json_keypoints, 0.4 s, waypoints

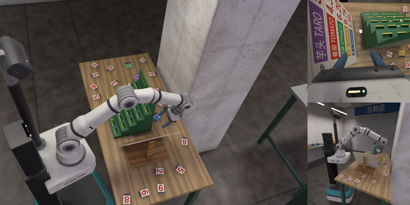R 611 -115 213, -38 28 -88, 29 94 18, 72. Base. Camera -120 -819 1572, 43 48 -77, 82 -56 11
{"arm": {"points": [656.9, -148.8, 318.2, 597.6, -158.1, 204.6, 624.0, -71.7, 220.8]}, "base": [0.0, 0.0, 0.000]}

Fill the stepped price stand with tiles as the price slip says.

{"arm": {"points": [708.8, -118.4, 219.7, 637.2, -83.0, 119.1, 705.1, -23.1, 133.7]}}
